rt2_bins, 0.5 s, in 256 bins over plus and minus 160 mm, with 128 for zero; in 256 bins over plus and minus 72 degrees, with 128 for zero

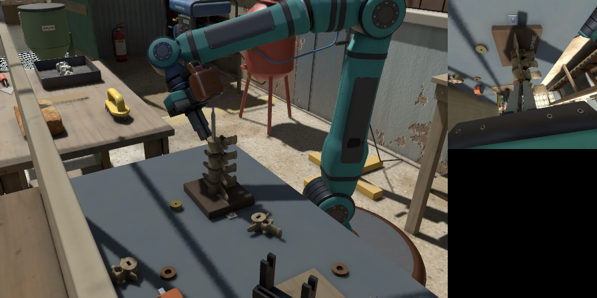R 481 -1 165, -21 63 -75, -95 -32 -1, 6. Camera 794 828 579, -36 -81 -46, -91 40 0

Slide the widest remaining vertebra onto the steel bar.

0 128 128 127 128 128 128 209
